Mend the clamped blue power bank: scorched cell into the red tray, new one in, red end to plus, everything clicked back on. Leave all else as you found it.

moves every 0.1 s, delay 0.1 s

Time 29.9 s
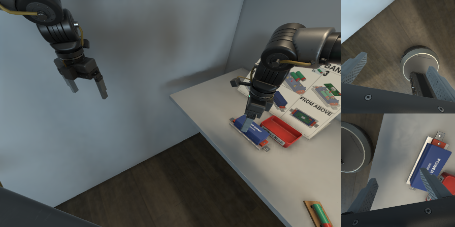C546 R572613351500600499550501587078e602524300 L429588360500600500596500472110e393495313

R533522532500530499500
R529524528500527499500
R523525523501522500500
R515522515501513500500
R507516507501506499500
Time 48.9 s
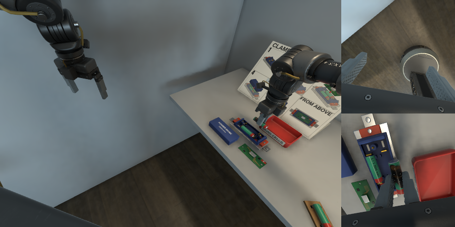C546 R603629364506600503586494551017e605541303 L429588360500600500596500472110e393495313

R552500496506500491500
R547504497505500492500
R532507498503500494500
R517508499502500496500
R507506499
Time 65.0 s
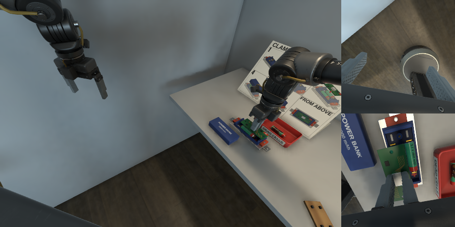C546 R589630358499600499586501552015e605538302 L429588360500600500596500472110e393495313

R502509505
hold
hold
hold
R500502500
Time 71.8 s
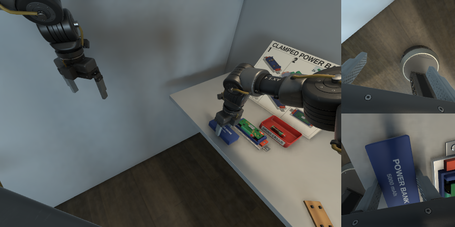C546 R560644364500600500586500551058e582550311 L429588360500600500596500472110e393495313

R501470499
R504470499
R509475499
R522481498
R535485498
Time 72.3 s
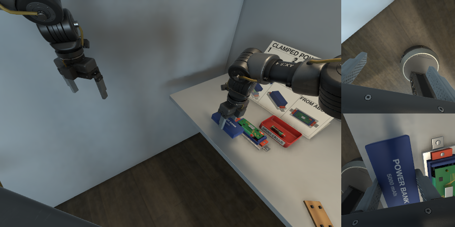C546 R562631364500600500586500551058e585542310 L429588360500600500596500472110e393495313

R546491497
R548497497
R545503497500499500500
R536507498
R522511499
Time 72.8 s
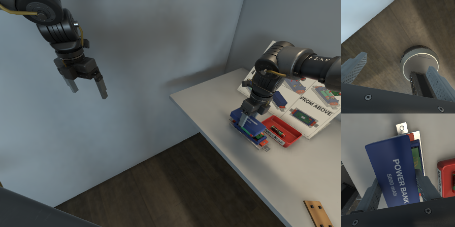C546 R585628363500600500586500551058e599539305 L429587360500600500596500472110e393495313

R511511499
R504507499
hold
hold
hold
hold
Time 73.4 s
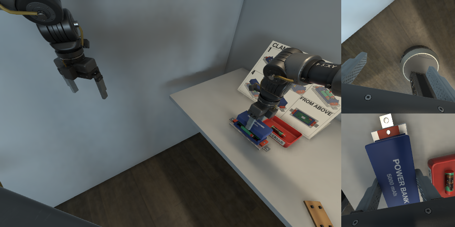C546 R590632362500600500586500551058e601541305 L429588360500600500596500472110e393495313

R499503501
R500507501
R500511500
R500511499
R500510499
R500509500
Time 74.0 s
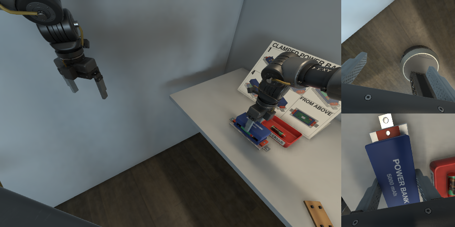C546 R589636362500600500586500552058e600545305 L429588360500600500596500472110e393495313

R500510500
R500510500
R500510500
R500513500
R500514500
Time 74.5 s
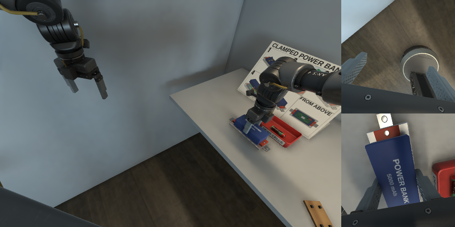C546 R590639363500600500586500551058e600547306 L429588360500600500596500472110e393495314

R500512500
R500508500
R500503500
R500500500
R500498500
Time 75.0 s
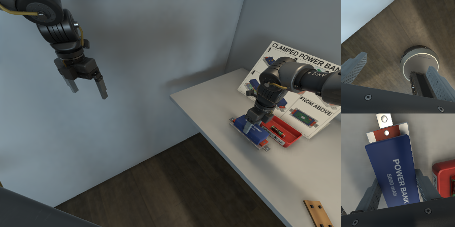C546 R589639363500600500586500551058e600546306 L429588360500600500596500472110e393495313

hold
hold
R500498500500500500520
hold
hold
R500499499
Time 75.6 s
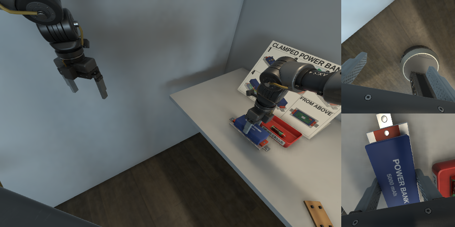C546 R589638363500600500586500551068e600546306 L429587360500600500596500472110e393495313

hold
hold
R500496500
R500490500
R500479500
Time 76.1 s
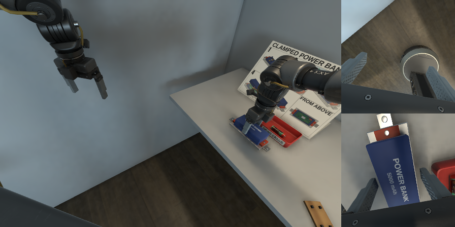C546 R589636362500600500586500551078e600545305 L429588360500600500596500472110e393495313

R499465499
R495458497
R489461493
R485470491
R486483491
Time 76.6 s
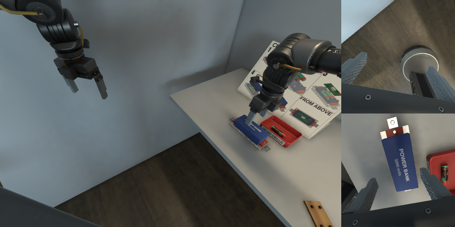C546 R586619360500600500586500551078e601532303 L429588360500600500596500472110e393495313

R490494493
R496499497
hold
R500500500
hold
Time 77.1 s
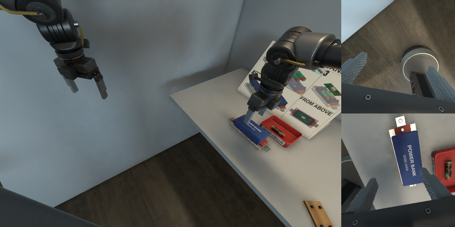C546 R583617359500600500586500551078e602531302 L429588360500600500596500472110e393495313

hold
hold
hold
hold
hold
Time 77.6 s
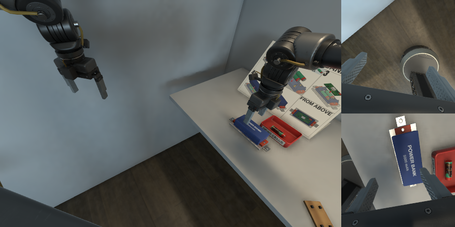C546 R583617359500600500586500551078e602531302 L429588360500600500596500472110e393495313

hold
hold
hold
hold
hold
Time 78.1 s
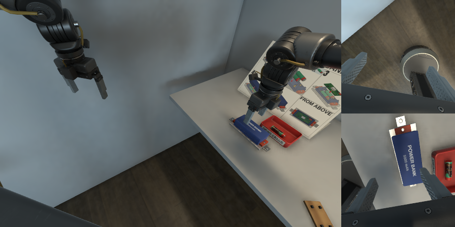C546 R583617359500600500586500551078e602531302 L429588360500600500596500472110e393495313

done
